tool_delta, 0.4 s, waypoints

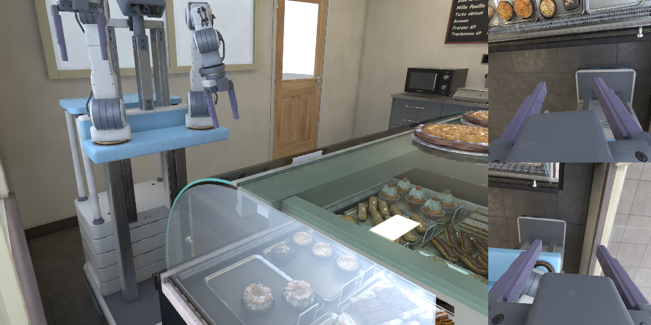R -390 15 844, 0 100 0, -79 0 -61, 80. L -58 215 1038, 20 97 11, -77 23 -59, 69. Camera 651, 0 33 94, 100 0 0

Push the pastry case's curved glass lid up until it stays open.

R500500500 L503601573508513500495
